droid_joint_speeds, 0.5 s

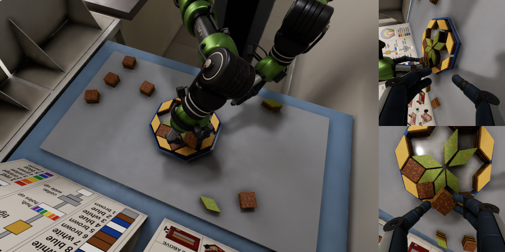R joints -34 27 74 -39 -91 -106, 589 36 87, 0 0 -100, -72 70 0, 40, tips 0 -29 145, 12 28 146, -12 28 146. L joints -7 -17 128 5 -102 -27, 439 118 115, 62 -45 -65, -53 37 -76, 38, tips 0 28 145, 12 -27 146, -12 -27 146. Torso joints 735. Base. Camera 783 116 587, -41 -17 -90, -39 92 0

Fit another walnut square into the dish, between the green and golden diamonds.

[-0.01, 0.00, 0.00, 0.00, 0.00, 0.01, 0.80, 0.000, 0.000, 0.000, 0.000, 0.000, 0.000, 0.000, 0.000, 0.000, 0.23, -0.11, 0.08, -0.24, 0.27, -1.17, 0.70, 0.000, 0.000, 0.000, 0.000, 0.000, 0.000, 0.000, 0.000, 0.000, 0.000, 0.000, 0.000, 0.000]
